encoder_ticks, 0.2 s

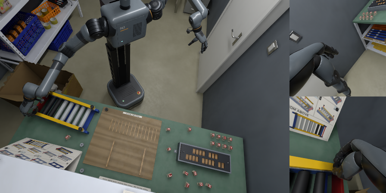R joints -28 44 40 76 31 -53 36, 189 -834 106, 1 -2 -100, 27 -96 2, 16, tips 15 30 123, 25 59 124, 6 65 125, -14 43 56. L joints 86 138 -96 128 -100 50 -139, 398 442 323, 0 0 -100, -90 -43 0, 96, tips 17 13 122, 29 -106 123, 6 -107 125, -18 -107 121. Torso joints 799. Base. Camera 856 -434 1178, -32 30 -90, 54 84 9
1732,2554,2505,2914,2396,1442,2459,16,15,30,123,25,59,124,6,65,125,-14,43,56,3032,3621,960,3507,909,2611,464,96,17,13,122,29,-106,123,6,-107,125,-18,-107,121,799,0,0,2048

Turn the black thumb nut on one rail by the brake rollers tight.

1734,2553,2504,2914,2391,1439,2467,15,15,29,123,25,60,124,6,66,125,-13,43,56,3032,3621,960,3507,909,2611,464,96,17,13,122,29,-106,123,6,-107,125,-18,-107,121,799,0,0,2048
